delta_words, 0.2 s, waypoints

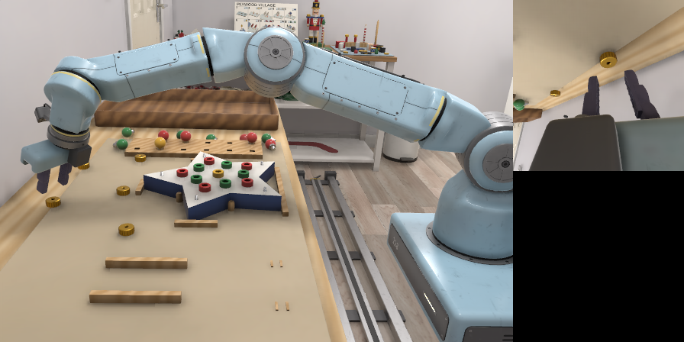R -350 357 794, -32 93 17, -48 -1 -87, 34. Base. Camera 1181, 1 38 92, 100 -3 0

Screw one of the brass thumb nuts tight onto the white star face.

R left 1 down 2 tipaway 0
